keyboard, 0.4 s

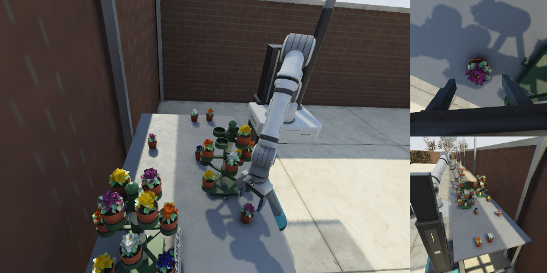R 222 647 544, 0 100 0, -64 0 77, 78. Base. Camera 1506, 4 55 83, 100 -7 0

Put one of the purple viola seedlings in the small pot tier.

> f28
